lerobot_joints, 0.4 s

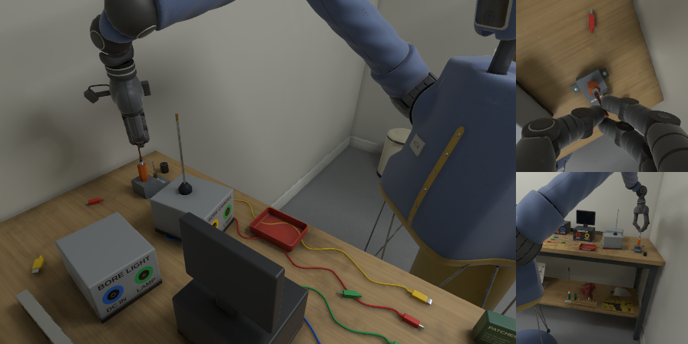R joints 132 0 -142 69 -73 50 -143, 911 -88 170, 0 -21 -98, 28 -94 20, 0, tips 0 -8 176, 15 8 178, -15 6 177. Torso joints 467. Base. Camera 715 666 552, -13 -83 -55, -99 13 3
{"j1.pos": 132.5, "j2.pos": 0.2, "j3.pos": -141.8, "j4.pos": 69.4, "j5.pos": -73.4, "j6.pos": 50.0, "j7.pos": -143.3, "grip.pos": 0, "thumb_x.pos": 0.0, "thumb_y.pos": -8.1, "thumb_z.pos": 175.8, "index_x.pos": 15.2, "index_y.pos": 8.3, "index_z.pos": 177.9, "middle_x.pos": -15.2, "middle_y.pos": 6.1, "middle_z.pos": 176.6, "t1.pos": 467.4, "forward.pos": 0.0, "left.pos": 0.0, "turn_left.pos": 0.0}

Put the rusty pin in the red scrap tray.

{"j1.pos": 136.3, "j2.pos": -1.2, "j3.pos": -143.9, "j4.pos": 73.7, "j5.pos": -76.6, "j6.pos": 59.9, "j7.pos": -124.0, "grip.pos": 0, "thumb_x.pos": 0.0, "thumb_y.pos": -3.8, "thumb_z.pos": 173.8, "index_x.pos": 15.2, "index_y.pos": 4.2, "index_z.pos": 176.4, "middle_x.pos": -15.2, "middle_y.pos": 4.6, "middle_z.pos": 176.1, "t1.pos": 466.4, "forward.pos": 0.0, "left.pos": -0.1, "turn_left.pos": 0.0}
